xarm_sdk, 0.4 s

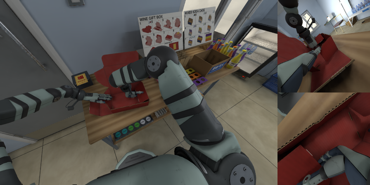R 510 -115 840, 11 -81 -57, 18 58 -79, 59, tips 32 -26 95, 18 46 105, 3 46 105, -10 46 102. L 507 139 825, -15 -22 -96, -4 98 -21, 25, tips 46 -87 63, 22 -120 82, 4 -129 86, -15 -122 82. Base. Camera 127 -19 1367, 59 -18 -79, -28 -96 0
right.set_servo_cartesian([510.4, -115.2, 840.3, -125.6, 12.2, 179.4])
right.set_gripper_position(622)
right.move_thumb(32.4, -25.8, 95.0)
right.move_index(17.9, 45.5, 105.4)
right.move_middle(3.4, 46.1, 105.1)
right.move_ring(-10.3, 45.7, 102.0)
left.set_servo_cartesian([506.7, 138.6, 824.6, -167.6, -9.0, -179.4])
left.set_gripper_position(260)
left.move_thumb(46.3, -87.3, 62.8)
left.move_index(22.2, -120.3, 81.6)
left.move_middle(3.7, -128.8, 86.0)
left.move_ring(-14.7, -122.3, 81.6)
base.move(0.0, 0.0, 0.0)

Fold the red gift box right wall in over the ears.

right.set_servo_cartesian([510.7, -115.2, 840.1, -125.6, 12.2, 179.4])
right.set_gripper_position(624)
right.move_thumb(32.5, -27.7, 93.8)
right.move_index(17.9, 45.8, 105.4)
right.move_middle(3.2, 46.1, 105.0)
right.move_ring(-12.0, 46.8, 102.1)
left.set_servo_cartesian([513.6, 123.5, 807.3, -175.8, 0.2, -180.8])
left.set_gripper_position(261)
left.move_thumb(46.0, -87.6, 62.8)
left.move_index(22.3, -120.8, 81.2)
left.move_middle(3.7, -128.7, 86.0)
left.move_ring(-14.8, -123.5, 80.6)
